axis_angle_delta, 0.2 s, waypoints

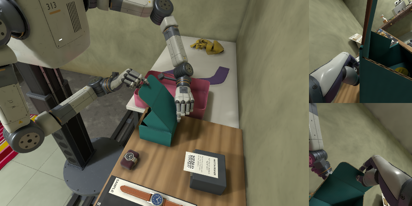R 405 22 1032, 96 0 -27, 27 0 96, 0, tips 16 40 124, 18 54 125, 6 44 73, -10 40 65, -22 40 58. L 555 14 899, 12 -49 -86, -21 84 -50, 5, tips 14 -33 124, 16 -61 125, 6 -43 75, -10 -40 66, -21 -39 60. Base. Camera 613 -511 1443, -23 71 -66, 95 31 1

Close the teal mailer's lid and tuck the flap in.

right position: -1.6 0.1 -2.3; rotation: -0.01 -1.00 0.00 3.2; gripper: 0.1; thumb: 0.2 1.9 -0.8; index: 0.2 -2.0 -1.0; middle: 0.0 0.0 -0.3; ring: 0.0 0.0 -0.3; little: 0.1 0.0 -0.2
left position: 0.0 0.0 0.0; rotation: -0.16 0.95 0.26 0.1; gripper: 0.5; thumb: 0.0 0.0 0.0; index: -0.1 -0.1 0.0; middle: 0.0 0.0 0.0; ring: 0.0 0.0 0.0; little: 0.0 0.0 0.0
base: 0.0 0.0 0.0
